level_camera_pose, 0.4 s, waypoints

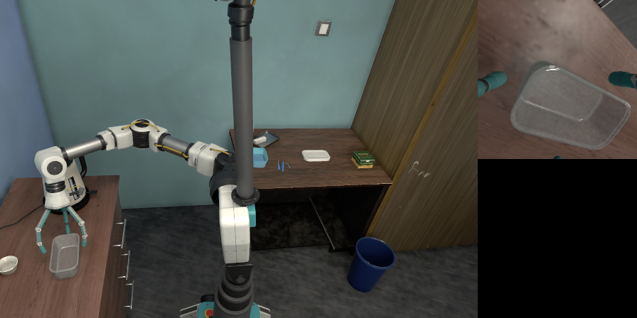R -515 1034 808, 10 94 -31, 29 -33 -90, 131, tips 0 -72 200, 62 36 200, -62 36 200. Base. Camera 1213, 6 60 80, 99 -10 0
R371759452510594469529467410131t500500500i500500500m500500500 B500500500

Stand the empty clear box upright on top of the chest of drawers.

R378739452510594469529467410130
